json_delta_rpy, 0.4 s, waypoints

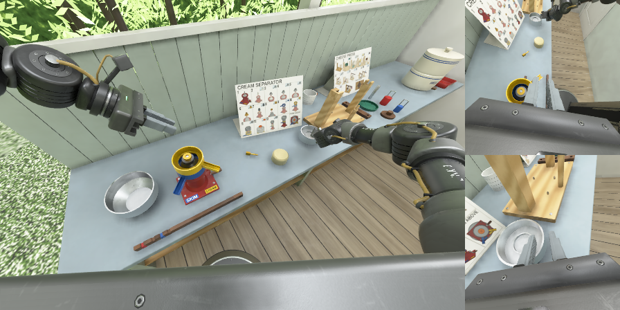R 725 -532 842, 65 -50 -58, -61 -79 0, 26. L 443 146 1178, 22 -68 -70, -95 -32 1, 17. Base. Camera 125 -3 1448, 62 -3 -78, -4 -100 0

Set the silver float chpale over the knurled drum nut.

{"right": {"position": {"x": 24.7, "y": -17.7, "z": -30.8}, "rotation": {"roll": -0.5, "pitch": -0.4, "yaw": 0.5}}, "left": {"position": {"x": 0.1, "y": 0.1, "z": -0.5}}}
